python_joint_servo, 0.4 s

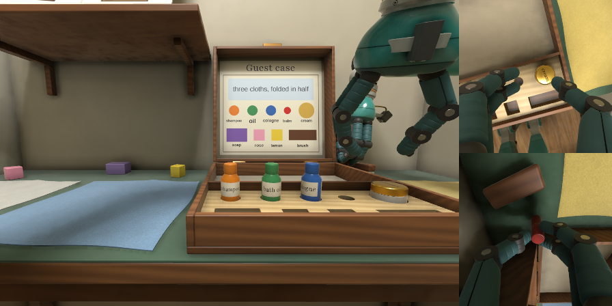R joints 102 60 -49 60 -92 100 20, 649 -292 52, -1 18 -98, -100 -4 0, 8, tips 0 -12 145, 12 13 147, -12 11 146. L joints 136 14 -74 86 -97 89 -7, 434 -202 102, 33 -10 -94, -32 -95 -1, 43, tips 0 31 146, 12 -30 146, -12 -29 146. Torso joints 337. Base. Head 0 7. Camera 181 0 119, 99 0 -12, 0 -100 0
right.servo_j([1.783, 1.055, -0.851, 1.050, -1.598, 1.740, 0.350])
right.gripper.move(0.008)
right.move_thumb(0.000, -0.012, 0.145)
right.move_index(0.012, 0.013, 0.147)
right.move_middle(-0.012, 0.011, 0.146)
left.servo_j([2.368, 0.242, -1.299, 1.503, -1.695, 1.551, -0.117])
left.gripper.move(0.043)
left.move_thumb(0.000, 0.031, 0.146)
left.move_index(0.012, -0.030, 0.146)
left.move_middle(-0.012, -0.029, 0.146)
torso.move(0.337)
base.move(0.000, 0.000, 0.000)
head.move(-0.001, 0.119)

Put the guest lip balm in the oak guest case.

right.servo_j([1.784, 1.055, -0.851, 1.049, -1.598, 1.740, 0.350])
right.gripper.move(0.000)
right.move_thumb(0.000, -0.003, 0.141)
right.move_index(0.012, 0.004, 0.144)
right.move_middle(-0.012, 0.005, 0.144)
left.servo_j([2.369, 0.287, -1.290, 1.558, -1.692, 1.562, -0.094])
left.gripper.move(0.044)
head.move(-0.002, 0.120)
